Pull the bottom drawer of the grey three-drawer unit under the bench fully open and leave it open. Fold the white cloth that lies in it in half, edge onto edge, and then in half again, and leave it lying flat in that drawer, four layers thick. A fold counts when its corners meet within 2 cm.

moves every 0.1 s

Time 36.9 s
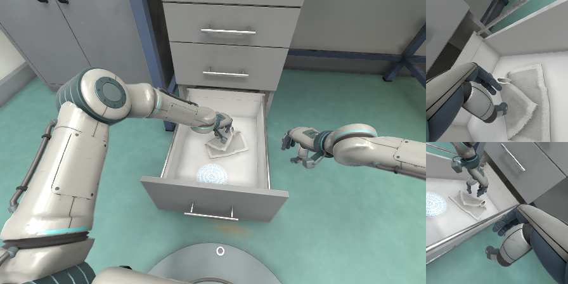C553 R562631333497600508467492594033t515524622i521572623m504571623r488572620l472574608e615545243 L510661381496598517437511423027t515473622i521431623m504431623r487431620l472429608e450559310

L489504489496483498500
L490504489496484498500
L490503489497483498500
L489503490497482498500
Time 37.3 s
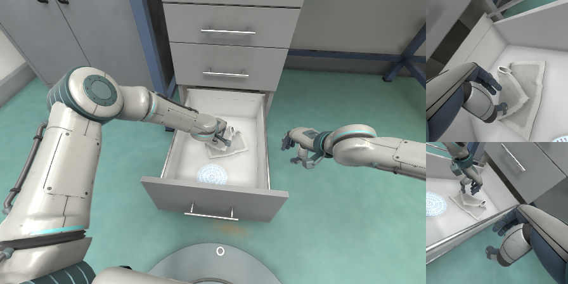C553 R562631333497600508467492594033t515524622i521572623m504571623r488572620l472574608e615545243 L506663376497599511460509409027t515473622i521431623m504431623r487431620l472429608e448558309

L490503490496483499500
L490503489496484499500
L490503489497483498500
L490504489497483498500e497501500
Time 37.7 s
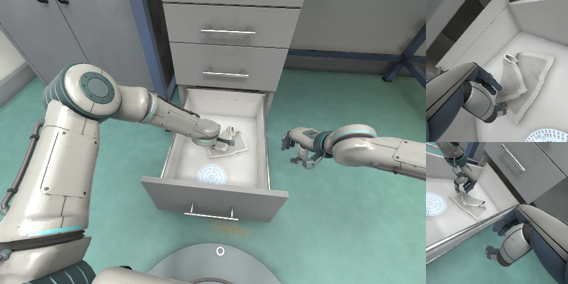C553 R562631333497600508467492594033t515524622i521572623m504571623r488572620l472574608e615545243 L502664372498600505482505402027t515473622i521431623m504431623r487431620l472429608e447557309

L490503490496484499500
L491503491497486499500
L494502494498491499500
L497501497499495500500
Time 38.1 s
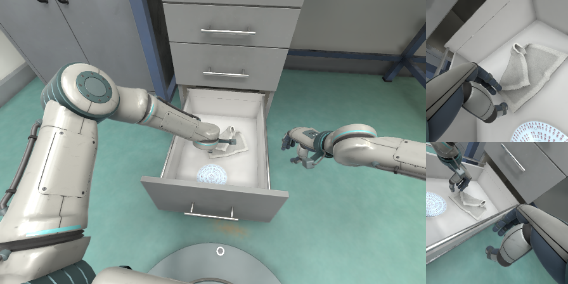C553 R562631333497600508467491594033t515524622i521572623m504571623r488572620l472574608e615545243 L498665367500600501504501400027t515473622i521431623m504431623r487431620l472429608e447557309

hold
L500500500500500500500
hold
R499500500i500499500m500499500r500497500l500497500 L500501500
